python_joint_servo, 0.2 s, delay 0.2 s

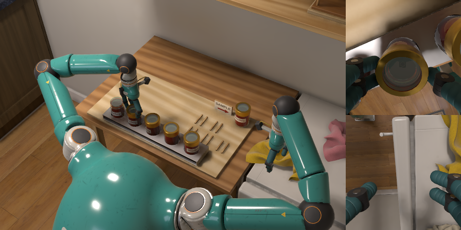R joints 132 103 -68 116 121 -111 49, 378 -336 213, 0 0 -100, 100 0 0, 63, tips 0 -41 146, 12 40 146, -12 40 147. L joints 111 91 -58 128 -68 97 -50, 391 251 106, 0 0 -100, -44 -90 0, 51, tips 0 34 145, 12 -35 146, -12 -34 146. Torso joints 365. Base. Camera -513 -597 1383, 55 40 -73, 56 -83 -4
right.servo_j([2.302, 1.797, -1.182, 2.019, 2.113, -1.940, 0.862])
right.gripper.move(0.063)
right.move_thumb(0.000, -0.041, 0.146)
right.move_index(0.012, 0.040, 0.146)
right.move_middle(-0.012, 0.040, 0.147)
left.servo_j([1.939, 1.595, -1.020, 2.236, -1.191, 1.693, -0.876])
left.gripper.move(0.051)
left.move_thumb(0.000, 0.034, 0.145)
left.move_index(0.012, -0.035, 0.146)
left.move_middle(-0.012, -0.034, 0.146)
torso.move(0.365)
base.move(0.000, 0.000, 0.000)

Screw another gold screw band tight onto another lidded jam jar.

right.servo_j([2.306, 1.795, -1.180, 2.016, 2.115, -1.945, 0.863])
left.servo_j([1.887, 1.589, -0.956, 2.230, -1.197, 1.716, -1.846])
left.gripper.move(0.036)
left.move_thumb(0.000, 0.001, 0.134)
left.move_index(0.012, -0.007, 0.139)
left.move_middle(-0.012, -0.007, 0.139)
torso.move(0.363)
